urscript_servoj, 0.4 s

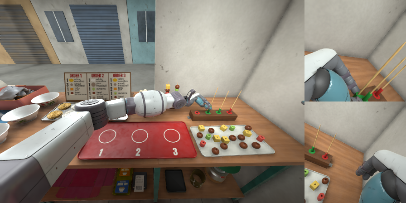R joints 34 87 20 108 82 -76 18, 633 -574 270, 0 0 -100, 100 0 0, 119, tips 21 -14 152, 30 130 154, 6 130 155. L joints 105 19 -86 81 67 -17 83, 848 -266 99, -15 -89 -43, -99 16 0, 0, tips 22 -42 153, 24 -71 155, 9 -54 84. Torso joints 379. Base. Head 10 34. Camera 241 15 507, 82 14 -56, 17 -98 0
servoj([0.5854, 1.5128, 0.3415, 1.8879, 1.4393, -1.3342, 0.3064]) # right
rq_move(0) # right
set_thumb([0.021, -0.014, 0.152]) # right
set_index([0.030, 0.130, 0.154]) # right
set_middle([0.006, 0.130, 0.155]) # right
servoj([1.8368, 0.3249, -1.5029, 1.4067, 1.1694, -0.2916, 1.4419]) # left
rq_move(255) # left
set_thumb([0.022, -0.042, 0.153]) # left
set_index([0.024, -0.071, 0.155]) # left
set_middle([0.009, -0.054, 0.084]) # left
set_torso([0.379])
set_base([0.000, 0.000, 0.0000])
set_head([0.1736, 0.5924])

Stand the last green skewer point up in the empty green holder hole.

servoj([0.5851, 1.5117, 0.3416, 1.8884, 1.4384, -1.3346, 0.3064]) # right
servoj([1.8172, 0.3195, -1.5213, 1.3880, 1.1638, -0.2605, 1.4341]) # left
rq_move(254) # left
set_thumb([0.022, -0.046, 0.152]) # left
set_index([0.024, -0.067, 0.154]) # left
set_middle([0.009, -0.054, 0.085]) # left
set_base([0.000, 0.000, -0.0001])
